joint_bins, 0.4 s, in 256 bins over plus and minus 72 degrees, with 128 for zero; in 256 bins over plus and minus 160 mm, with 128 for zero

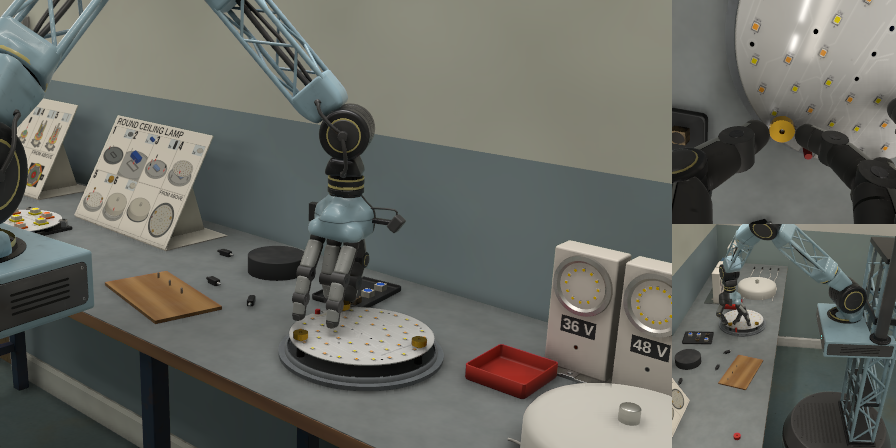R joints -16 45 -46 115 51 42 107, 614 -198 66, 0 0 -100, -98 -18 0, 22, tips 0 -25 176, 30 95 176, 0 20 178, -30 95 175. Torso joints 449. Camera -480 -1001 570, 77 58 -27, 61 -80 2

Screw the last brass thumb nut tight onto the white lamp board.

141 121 146 128 111 120 66 50 128 128 128 128 146 118 128 129 128 128 144 118 128
